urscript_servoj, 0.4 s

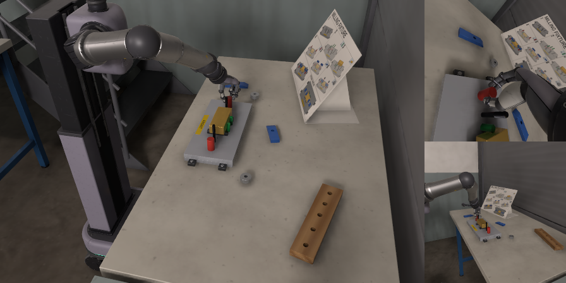R joints 113 26 49 108 -109 -24 48, 479 44 947, -1 1 -100, 65 76 0, 22, tips 11 21 104, 20 55 106, 5 56 106, -9 36 46. Torso joints 825. Base. Camera 749 -1164 1700, -21 76 -61, 97 24 -4
servoj([1.9731, 0.4470, 0.8521, 1.8872, -1.9111, -0.4118, 0.8405])
rq_move(185)
set_thumb([0.011, 0.021, 0.104])
set_index([0.020, 0.055, 0.106])
set_middle([0.005, 0.056, 0.106])
set_ring([-0.009, 0.036, 0.046])
set_torso([0.825])
set_base([0.000, 0.000, 0.0000])

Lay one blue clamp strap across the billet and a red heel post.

servoj([2.0569, 0.4159, 0.9092, 1.8699, -1.6184, -0.4420, 0.5749])
rq_move(120)
set_thumb([0.013, 0.011, 0.104])
set_index([0.020, 0.067, 0.106])
set_middle([0.005, 0.067, 0.106])
set_ring([-0.009, 0.034, 0.051])
set_base([0.000, 0.000, -0.0002])
